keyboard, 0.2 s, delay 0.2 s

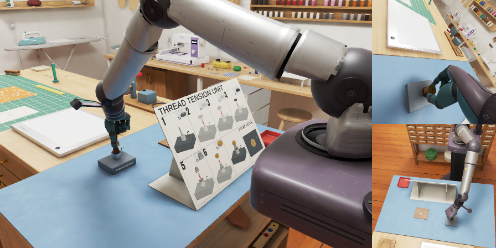R -240 453 915, 1 100 0, -14 0 99, 11, tips 16 27 124, 15 63 126, 6 44 68, -10 40 59, -21 40 53. Base. Camera 546, 0 39 92, 100 1 0

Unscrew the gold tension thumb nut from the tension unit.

> d1 f1 q15 x11 thumb -1 -1 1 index 0 1 0 middle 0 0 -1 little 0 1 -1
